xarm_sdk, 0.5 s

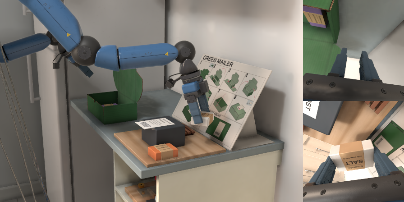R 628 -468 954, 21 -23 -95, 75 66 0, 79. L 429 190 999, 64 0 -77, 0 100 0, 30. Base. Camera -56 -1518 1350, 41 87 -27, 90 -43 0
right.set_servo_cartesian([628.3, -468.1, 953.8, 179.9, 18.1, 131.1])
right.set_gripper_position(717)
left.set_servo_cartesian([428.8, 190.2, 998.8, -180.0, 40.0, -179.8])
left.set_gripper_position(274)
base.move(0.0, 0.0, 0.0)

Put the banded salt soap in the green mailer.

right.set_servo_cartesian([568.1, -388.0, 968.3, 179.8, 18.1, 139.7])
right.set_gripper_position(646)
left.set_servo_cartesian([428.9, 190.2, 998.8, -180.0, 40.0, -179.8])
base.move(0.1, 0.0, 0.0)
